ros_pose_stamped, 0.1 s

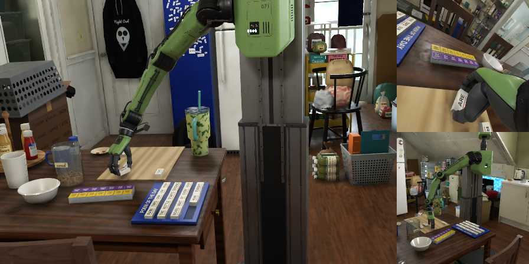R 67 -595 38, -1 2 -100, 94 -34 -2, 51, tips 15 13 124, 24 79 125, 7 79 125, -10 41 60. Base. Camera 1499 257 653, -90 -32 -28, -32 95 -7
pose: {position: {x: 0.0666, y: -0.5948, z: 0.0379}, orientation: {x: -0.817, y: -0.576, z: -0.001, w: 0.012}}
gripper: {position: 0.0512}
thumb: {thumb_x: 0.0151, thumb_y: 0.0127, thumb_z: 0.1244}
index: {index_x: 0.0241, index_y: 0.0788, index_z: 0.1253}
middle: {middle_x: 0.0065, middle_y: 0.0790, middle_z: 0.1250}
ring: {ring_x: -0.0099, ring_y: 0.0407, ring_z: 0.0598}
base: {forward: 0.0000, left: 0.0000, turn_left: 0.000}

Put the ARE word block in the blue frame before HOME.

pose: {position: {x: 0.0672, y: -0.5951, z: 0.0619}, orientation: {x: -0.816, y: -0.576, z: -0.003, w: 0.048}}
gripper: {position: 0.0365}
thumb: {thumb_x: 0.0158, thumb_y: 0.0259, thumb_z: 0.1225}
index: {index_x: 0.0235, index_y: 0.0717, index_z: 0.1246}
middle: {middle_x: 0.0063, middle_y: 0.0725, middle_z: 0.1236}
ring: {ring_x: -0.0099, ring_y: 0.0412, ring_z: 0.0573}
